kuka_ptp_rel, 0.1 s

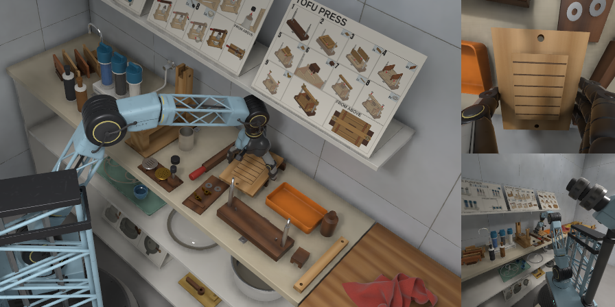R joints 81 24 -10 77 10 70 -128, 121 -747 60, 10 -15 -98, 81 59 -1, 139, tips 0 -82 177, 30 80 179, 0 80 179, -30 80 179. Torso joints 102. Camera -1097 -153 1422, 66 -27 -70, -30 -95 9

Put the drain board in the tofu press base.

PTP_REL {A1 1.11, A2 -2.51, A3 0.20, A4 2.86, A5 2.02, A6 -2.70, A7 -1.50}
GRIP(124.1)
